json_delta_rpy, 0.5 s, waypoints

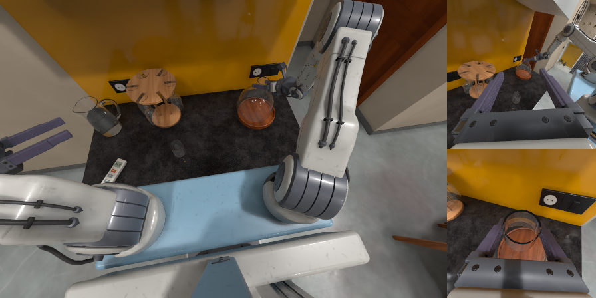R 853 -303 1015, 77 33 -55, 31 -94 -13, 67. L 492 324 1294, 60 -79 -16, -72 -61 32, 80. Camera 222 -10 1611, 45 -7 -89, -16 -99 0

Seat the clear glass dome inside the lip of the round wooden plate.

{"right": {"position": {"x": -0.3, "y": -23.9, "z": -21.6}, "rotation": {"roll": 0.2, "pitch": -0.1, "yaw": -1.0}, "grip": 0.71}, "left": {"position": {"x": -0.2, "y": 0.1, "z": 0.1}}}
